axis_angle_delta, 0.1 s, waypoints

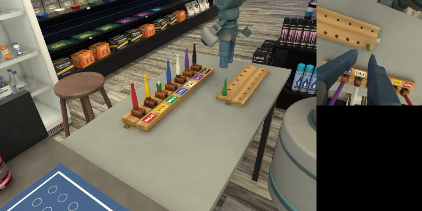R 485 -70 160, 0 0 -100, -29 96 0, 31. Base. Camera -75 642 559, 69 -47 -55, -60 -80 -8

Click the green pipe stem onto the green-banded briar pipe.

position: -0.8 0.3 -2.6; rotation: 0.97 0.23 -0.08 1.7
base: 0.1 0.0 0.0
